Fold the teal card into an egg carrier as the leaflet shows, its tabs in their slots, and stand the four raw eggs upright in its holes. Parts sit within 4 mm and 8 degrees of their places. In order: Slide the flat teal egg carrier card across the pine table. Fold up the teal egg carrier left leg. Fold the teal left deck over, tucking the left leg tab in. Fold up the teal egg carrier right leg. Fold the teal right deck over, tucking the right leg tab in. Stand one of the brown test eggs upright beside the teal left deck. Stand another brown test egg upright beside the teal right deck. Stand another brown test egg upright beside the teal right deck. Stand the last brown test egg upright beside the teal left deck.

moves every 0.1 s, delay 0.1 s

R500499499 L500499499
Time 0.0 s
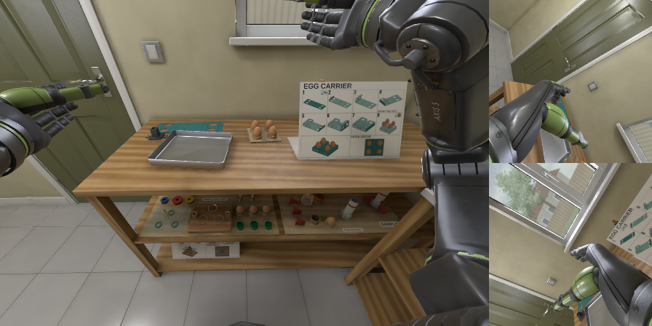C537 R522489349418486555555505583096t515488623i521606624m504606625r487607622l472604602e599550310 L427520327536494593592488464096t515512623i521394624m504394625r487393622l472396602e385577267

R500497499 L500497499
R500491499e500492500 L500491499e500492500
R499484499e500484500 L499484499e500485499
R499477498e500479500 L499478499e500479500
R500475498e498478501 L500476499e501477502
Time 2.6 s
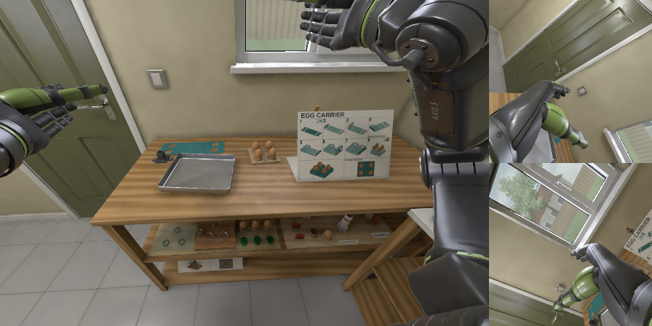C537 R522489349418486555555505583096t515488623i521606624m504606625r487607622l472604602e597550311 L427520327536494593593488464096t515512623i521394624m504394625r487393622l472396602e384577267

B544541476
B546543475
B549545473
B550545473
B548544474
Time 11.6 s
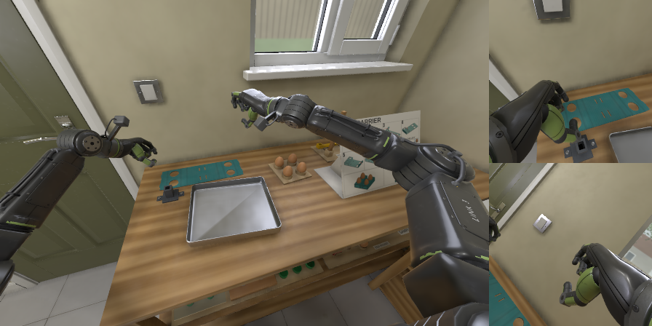C538 R493557387454574549450433555025t517519606i516575608m506543574r490541566l479539560e593556314 L418593375551584519532502405025t516481607i516425608m506456574r490460566l479461560e389577270

R508551488460511504500e497501503 L500517510499502502500
R506551486461511503500 L500516509499501502500
R502549491467509502500 L500517508499501502500
R494545504477506501500 L500515508
R487539516486504501500 L500516507
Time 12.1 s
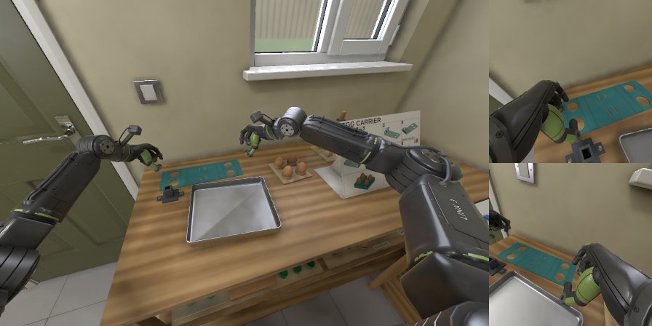C538 R496588380453588496469488594025t517519606i516575608m506543574r490541566l479539560e590559316 L418603381548586514528500404025t516481607i516425608m506456574r490460566l479461560e395578275

R482533523494502500500 L500516507
R481528526 L500515507
R481526527 L500515506
R481525527 L501515506
R481525527 L501514506
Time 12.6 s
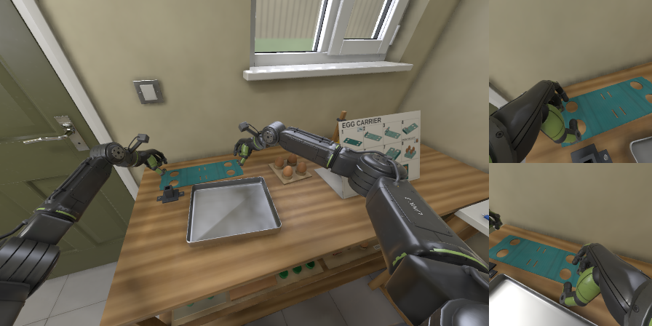C538 R487606392452586485472501596025t516519606i516575608m506543574r490541566l479539560e574567322 L418612385548587514528500404025t516481607i516425608m506456574r490460566l479461560e400580278

R483523525 L500512505
R485519521 L500509503
R490513514 L501506502
R496505506
R500500501
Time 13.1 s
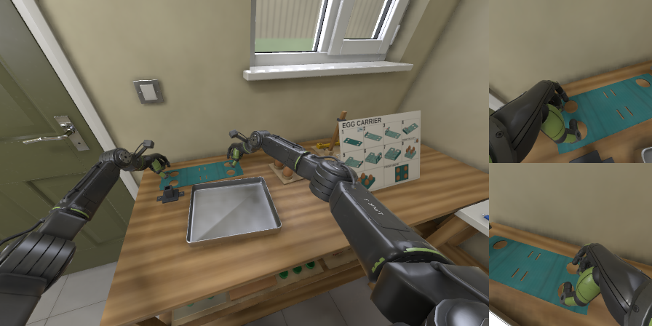C538 R479619405452586486472500596025t517519606i516575608m506543574r490541566l479539560e553573325 L418619388548587514528500404025t516481607i516425608m506456574r490460566l479461560e405581281

hold
hold
R500498498500500500500
hold
L501497498
L501497497
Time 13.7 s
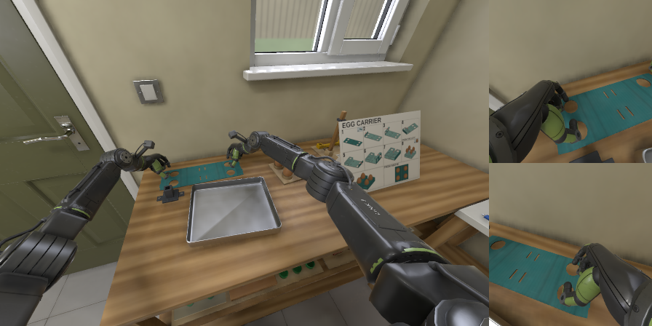C538 R478619405452587486472500596025t516519606i516575608m506543574r490541566l479539560e552573325 L418619388548587514528500404025t516481607i516425608m506456574r490460566l479461560e405581281

hold
L500499498
hold
R500499499 L501499499
R501506499 L503507500
R501514499500499500500 L505517501500501500500
